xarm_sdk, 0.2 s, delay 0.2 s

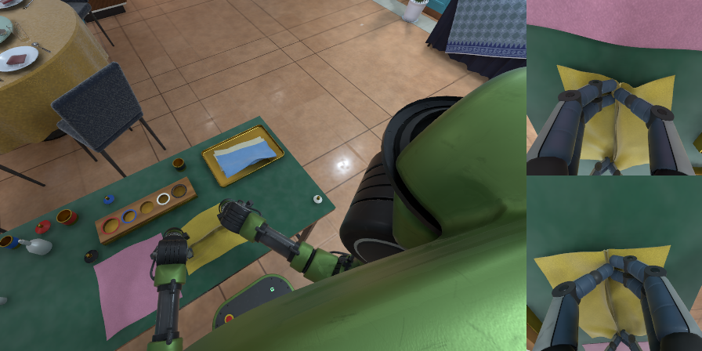R 397 -97 22, -1 0 -100, -100 2 1, 0, tips 0 -10 142, 12 2 144, -12 1 145. L 401 100 19, -1 0 -100, 100 -2 -1, 0, tips 0 8 142, 12 -5 144, -12 -5 145. Base. Head -32 60. Camera 87 -35 902, 42 -27 -87, -53 -85 0
right.set_servo_cartesian([397.0, -97.1, 21.6, 179.3, -0.1, -91.1])
right.set_gripper_position(0)
right.move_thumb(0.0, -9.8, 141.6)
right.move_index(11.5, 1.9, 144.0)
right.move_middle(-11.5, 0.7, 144.6)
left.set_servo_cartesian([400.8, 99.7, 18.7, -179.2, 0.0, 88.7])
left.set_gripper_position(0)
left.move_thumb(0.0, 8.0, 142.3)
left.move_index(11.5, -5.1, 143.8)
left.move_middle(-11.5, -4.8, 144.6)
base.move(0.0, 0.0, 0.0)
head.move(-32.0, 60.0)

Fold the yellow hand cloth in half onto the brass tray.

right.set_servo_cartesian([404.2, -94.2, 71.2, 180.7, -0.3, -91.0])
right.move_thumb(0.0, 5.7, 133.7)
right.move_index(11.5, -11.0, 137.0)
right.move_middle(-11.5, -14.7, 136.3)
left.set_servo_cartesian([406.7, 97.2, 69.5, -180.5, 0.2, 89.6])
left.move_thumb(0.0, -8.7, 133.4)
left.move_index(11.5, 6.7, 138.0)
left.move_middle(-11.5, 9.5, 137.3)
base.move(0.0, 0.1, 0.0)
head.move(-31.9, 60.0)
